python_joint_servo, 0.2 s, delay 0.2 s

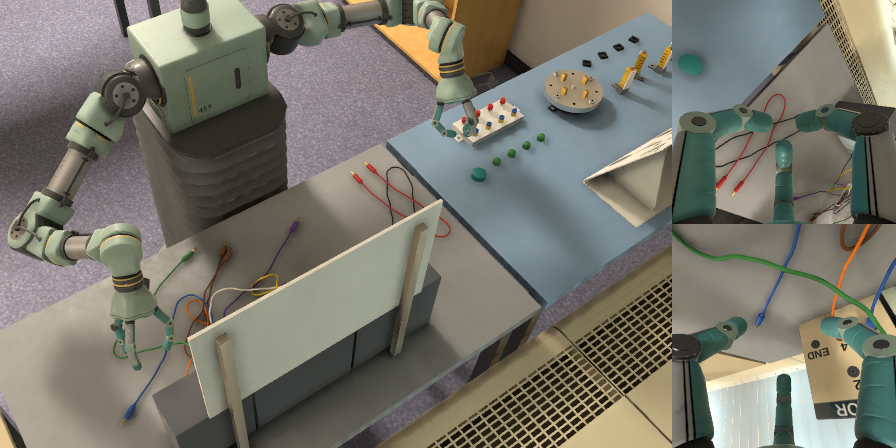R joints 32 56 -19 116 82 -119 42, 523 -434 959, 52 -21 -83, 79 48 38, 82, tips 0 -49 147, 42 24 147, -42 24 147. L joints 62 81 -42 113 110 -94 -131, 491 448 1088, 55 -8 -83, 82 -12 56, 26, tips 0 21 133, 18 -10 133, -18 -11 133. Torso joints 380. Base. Camera 1300 -538 2317, -49 37 -79, 57 82 3
right.servo_j([0.561, 0.971, -0.331, 2.027, 1.424, -2.081, 0.738])
right.gripper.move(0.082)
right.move_thumb(0.000, -0.049, 0.147)
right.move_index(0.042, 0.024, 0.147)
right.move_middle(-0.042, 0.024, 0.147)
left.servo_j([1.080, 1.416, -0.733, 1.971, 1.915, -1.635, -2.278])
left.gripper.move(0.026)
left.move_thumb(0.000, 0.021, 0.133)
left.move_index(0.018, -0.010, 0.133)
left.move_middle(-0.018, -0.011, 0.133)
torso.move(0.380)
base.move(0.000, 0.000, 0.000)

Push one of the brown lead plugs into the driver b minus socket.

right.servo_j([0.428, 1.022, -0.222, 2.224, 1.615, -1.899, 0.610])
right.gripper.move(0.067)
right.move_thumb(0.000, -0.044, 0.146)
right.move_index(0.036, 0.021, 0.146)
right.move_middle(-0.036, 0.021, 0.146)
left.servo_j([1.080, 1.413, -0.733, 1.969, 1.914, -1.636, -2.278])
left.move_thumb(0.000, 0.021, 0.132)
